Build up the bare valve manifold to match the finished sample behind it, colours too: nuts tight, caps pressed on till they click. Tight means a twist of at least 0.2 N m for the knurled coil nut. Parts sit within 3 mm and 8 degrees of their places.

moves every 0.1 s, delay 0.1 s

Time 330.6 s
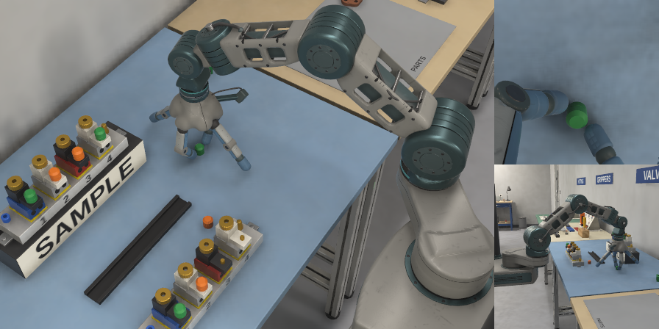C550 R476785496500600500443500418029t500476657i624500638m500524657r376500638e538692472

Rt500504500m500495500
hold
Rt500504500
Rt500504500m500495500
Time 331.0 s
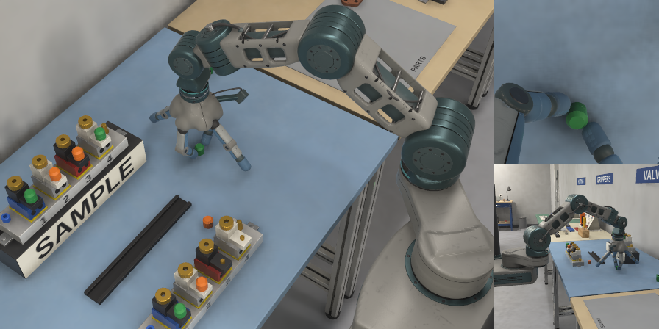C550 R476785496500600500443500418022t500479657i624500638m500520657r376500638e538692472

Rt500504500
Rt500502499i499500501m500496498
Rt500505497i495500505m500490495r503500503
Rt500509495i493500506m500485492r507500506
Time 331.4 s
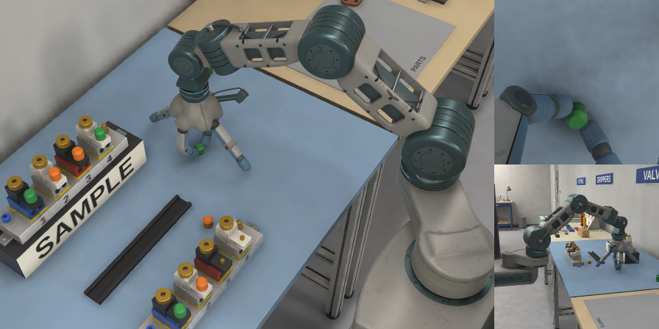C550 R476785496500600500443500418018t500481657i623500639m500518657r376500638e538692472

Ri493500506m500486493r507500506
Ri493500505r507500506
Ri493500505r507500505
Ri493500505r507500505
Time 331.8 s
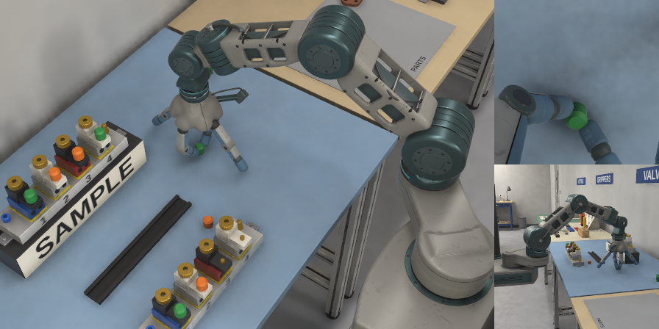C550 R476785496500600500443500418016t500482656i615500646m500517657r384500645e538692472

Ri493500505r507500505
R500498500i493500505r507500505
R501488498i493500504r507500505e505499499
R502477493r504500502
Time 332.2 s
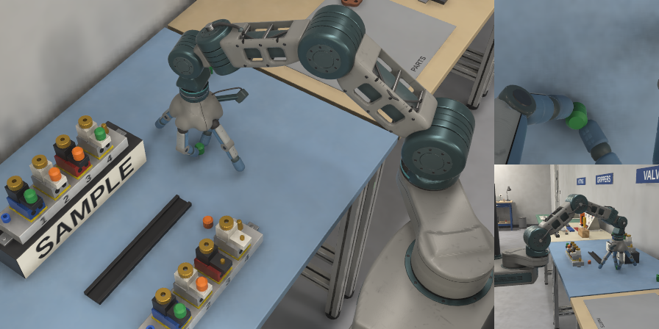C550 R476784496500600500443500418016t500482656i607500651m500517657r392500651e538692472

R507471479i498500501r500500499
R512470464i497500502r497500498
R516474455i496500502r498500499
R518480452i497500501r505500503
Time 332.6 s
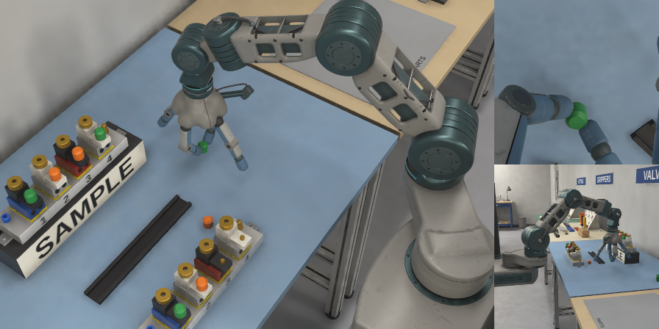C550 R479772485499600500443500418016t500482656i603500654m500517657r393500651e544685467

R518484450i499500500r503500502
R517485449i498500501r501500500
R518485449i497500501r500500499
R518485449
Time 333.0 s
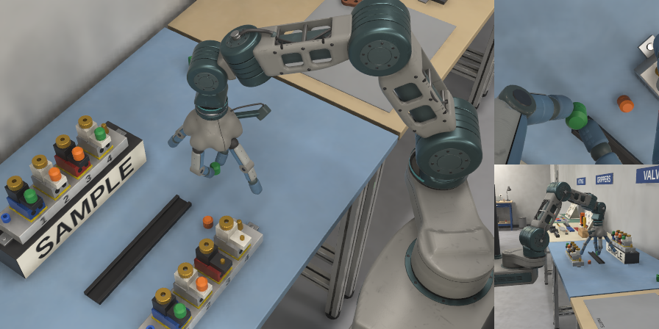C550 R487765464499600501443500418016t500482656i600500655m500517657r395500653e554677458

R518484449r504500502
R517484449r507500503
R517486449
R517491451
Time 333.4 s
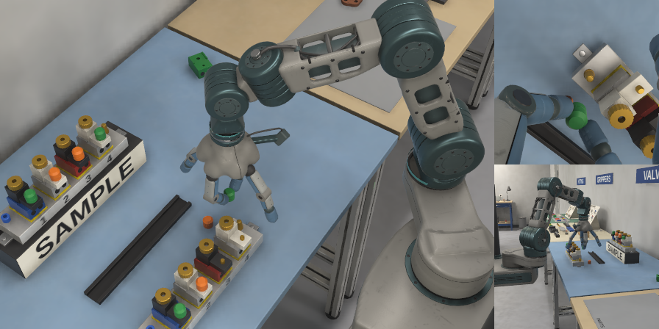C550 R494758442499600500443500418016t500482656i597500656m500517657r400500654e562671450

R514501461
R509511474
R504512487
R502508496
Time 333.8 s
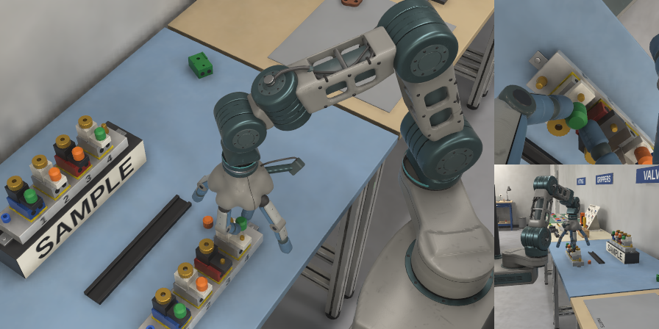C550 R499760428500600500443500418016t500482656i597500656m500517657r403500655e565669446

R500503500
R500502501
hold
hold
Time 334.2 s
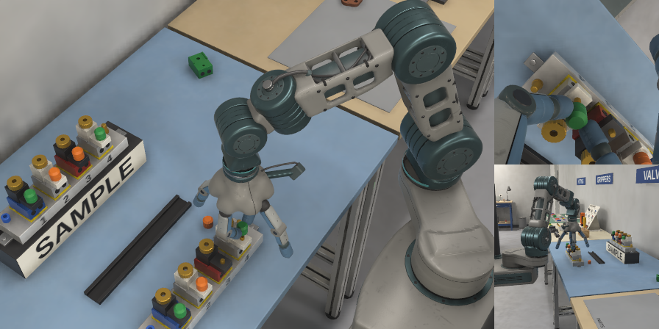C550 R499761427500600500443500418016t500482656i597500656m500517657r403500655e564670446

R500500500
hold
Rt500511495i501500500m500483491r499500500
R500503499t500518490i503500499m500472482r497500499
R500506499t500521487i502500499m500467477r498500500e499505498
R500507500i500500499r500500501
R500506500i499500501r502500501
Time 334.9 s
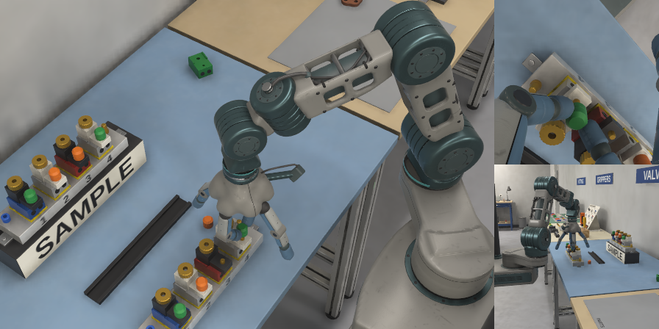C550 R499763427500600500443500418014t500483656i599500655m500516657r400500655e564671445

R500505500t500521488m500465475r501500500
R500505500t500522487i499500501m500464474
R500505500m500464473r501500500
R500506500
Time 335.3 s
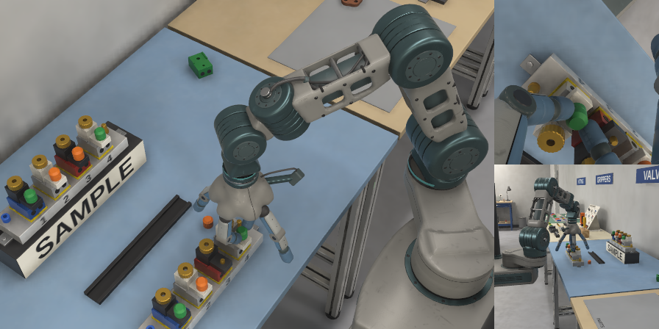C550 R499765427500600500443500418014t500484655i598500656m500516657r402500655e563671445

R500507500
R501508500
R500508500
R500510500
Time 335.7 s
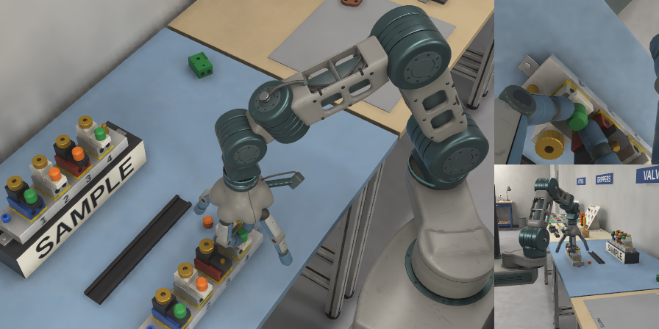C550 R499767427499600500443499418014t500483655i598500656m500516656r403500656e563672445

Rt500523486m500463472
Rt500526484m500462471
Rt500526483m500461469
Rt500527483
hold
Rt500527482m500460468
R500507500
R500502500
R500497500
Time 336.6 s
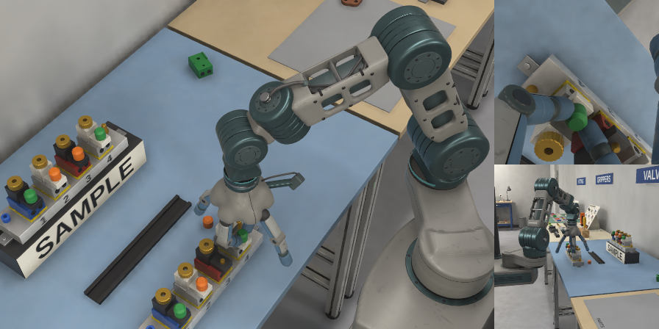C550 R499768427499600500443499418013t500483655i598500656m500515656r403500656e562672445

R500496500
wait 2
R500498500t500514492m500477486
R500499500t500501500m500500499
Rt500498500m500502500
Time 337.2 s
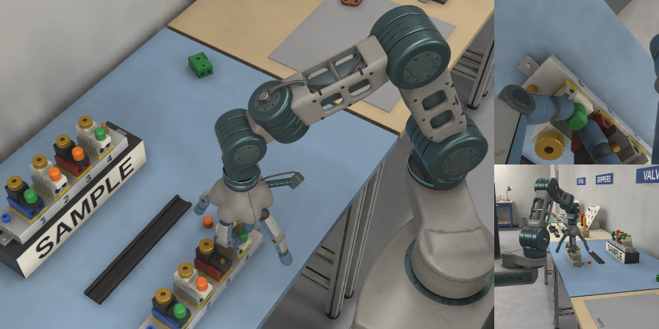C550 R499767427500600500443499418014t500483655i598500656m500516656r403500656e563672445

Rt500497500m500504500
hold
hold
R497487504i502500499m500502500r498500499
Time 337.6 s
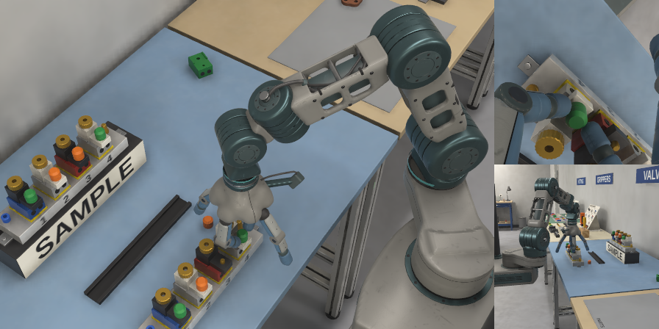C550 R499767427500600500443500418022t500479656i598500656m500520656r403500656e563672445

R493475509500498500500t500498501i514500492m500503501r487500493
R483475520500489500500t500497501i518500489m500503501r482500489
R473484531501479499500i518500489m500503501r482500489
R467497537501473499500t500498501i514500490r485500489
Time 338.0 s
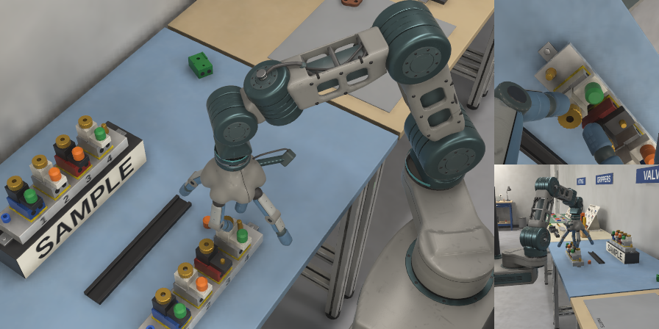C550 R494758433499600500453499412026t500477656i611500648m500522657r390500649e563671447

R468510536500472500500i510500492r489500492
R477527527500477501500
R486540517501484501500i504500497m500501500r496500497
R494540507501492501500
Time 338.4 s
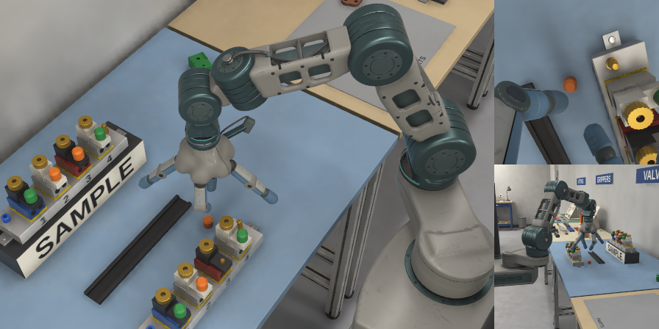C550 R483765447500600499487500401029t500476657i622500640m500524657r377500639e552675450

R499532502e491511500
R501518500e498509500
R501506500500500500500e500503500
hold
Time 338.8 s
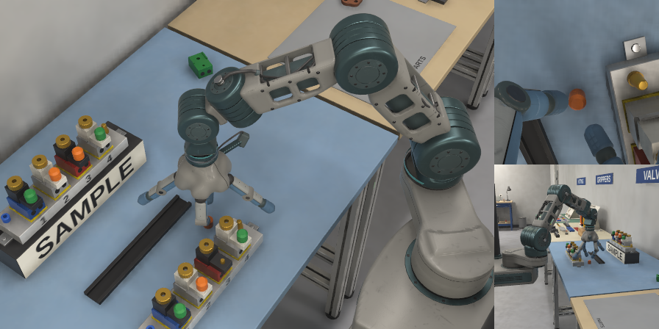C550 R482776448500600500492500400030t500476657i623500639m500525657r376500638e547680451

hold
R500507500
R500514500
R500518500
